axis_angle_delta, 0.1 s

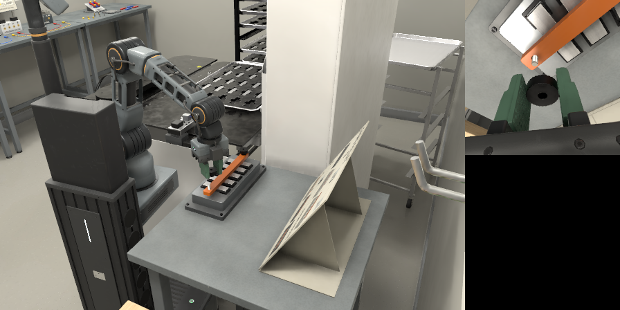R -60 -367 1033, 0 0 -100, 79 -62 0, 31. Base. Camera -981 -821 1660, 80 34 -49, 37 -93 -3

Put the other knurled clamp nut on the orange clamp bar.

position: -0.2 0.6 -0.8; rotation: 0.00 0.00 1.00 4.5; gripper: 1.8
base: 0.0 0.0 0.0
